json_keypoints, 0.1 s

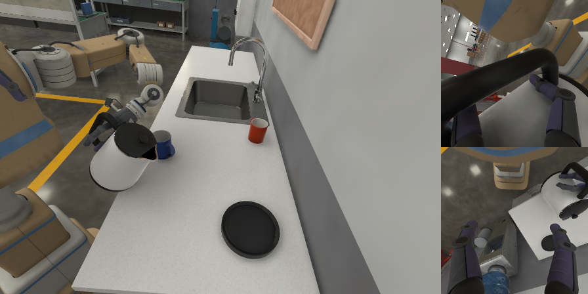R 278 56 1333, 0 0 -100, 0 100 0, 126, tips 0 -74 146, 0 74 147. L 178 254 1084, -11 -91 -40, -46 40 -79, 62, tips 0 34 145, 0 -44 147. Camera 730 37 1527, -37 67 -64, 83 56 10
{"right": {"points": [278.5, 56.6, 1453.3, 278.1, -16.7, 1333.5, 278.1, 129.4, 1333.2], "thumb": [0.0, -74.4, 146.1], "index": [0.0, 73.6, 146.7]}, "left": {"points": [190.4, 363.2, 1131.9, 158.7, 270.4, 1051.6, 196.8, 237.6, 1116.3], "thumb": [0.0, 34.5, 145.2], "index": [0.0, -44.1, 146.6]}}

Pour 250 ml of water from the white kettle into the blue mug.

{"right": {"points": [278.2, 56.2, 1453.5, 278.1, -17.0, 1333.5, 278.1, 129.1, 1333.4]}, "left": {"points": [148.2, 393.3, 1139.2, 104.1, 307.7, 1037.1, 183.6, 257.8, 1148.5], "thumb": [0.0, 77.4, 139.4], "index": [0.0, -65.5, 140.7]}}
